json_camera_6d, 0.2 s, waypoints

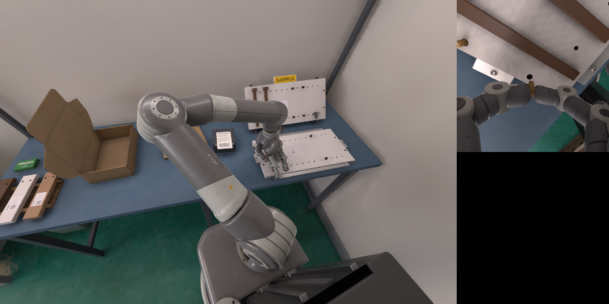R 181 39 837, 6 66 75, 66 54 -52, 1, tips 0 -14 157, 30 96 176, 0 10 159, -30 96 176. Base. Head -23 53. Camera 746, 0 -61 -79
{"arm": {"position": [0.181, 0.039, 0.837], "rotation": [0.752, -0.525, 0.399, 0.656, 0.542, -0.525], "gripper": 0.001, "thumb": [0.000, -0.014, 0.157], "index": [0.030, 0.096, 0.176], "middle": [0.000, 0.010, 0.159], "ring": [-0.030, 0.096, 0.176]}, "base": [0.000, 0.000, 0.000], "head": [-0.398, 0.919]}

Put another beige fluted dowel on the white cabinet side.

{"arm": {"position": [0.179, 0.042, 0.841], "rotation": [0.751, -0.526, 0.399, 0.658, 0.542, -0.523], "gripper": 0.000, "thumb": [0.000, 0.008, 0.142], "index": [0.030, 0.095, 0.176], "middle": [0.000, -0.024, 0.132], "ring": [-0.030, 0.095, 0.176]}, "base": [0.000, 0.000, 0.000], "head": [-0.396, 0.919]}
